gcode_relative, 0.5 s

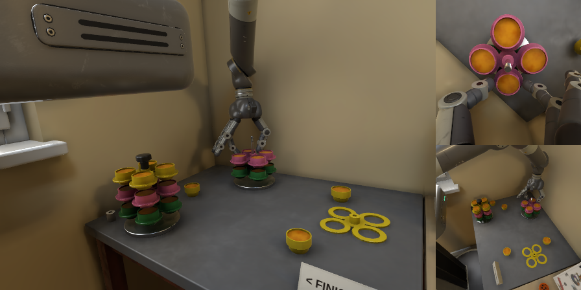R 692 187 109, -6 -6 -100, -71 70 0, 56, tips 0 -40 176, 30 112 167, 0 39 178, -30 114 166. Camera -59 -277 324, 76 61 -22, 61 -79 -8

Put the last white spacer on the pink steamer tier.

G91 G1 X-11.0 Y0.9 Z29.3 A0.0 B0.0 C1.5 S57.2
M100 (index) 0.0 9.3 -7.5
M100 (ring) 0.0 6.8 -6.4
